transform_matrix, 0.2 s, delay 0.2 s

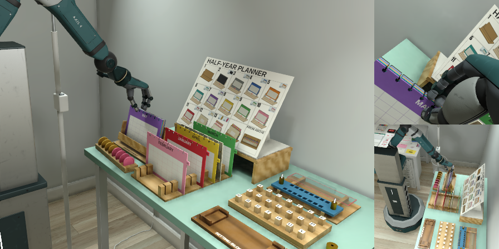R 46 -572 182, 0 -15 -99, -6 -99 15, 13, tips 15 33 124, 21 61 125, 4 60 125. Base. Camera -1065 170 603, 70 -62 -34, -65 -76 5
matrix: 0.998 -0.060 -0.001 0.046 -0.059 -0.986 -0.155 -0.572 0.009 0.154 -0.988 0.182; gripper: 0.013; thumb: 0.015 0.033 0.124; index: 0.021 0.061 0.125; middle: 0.004 0.060 0.125
base: 0.000 0.000 0.000

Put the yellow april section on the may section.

matrix: 1.000 -0.024 -0.003 0.061 -0.024 -0.982 -0.189 -0.598 0.002 0.189 -0.982 0.196; gripper: 0.004; thumb: 0.015 0.035 0.124; index: 0.021 0.059 0.125; middle: 0.004 0.059 0.126
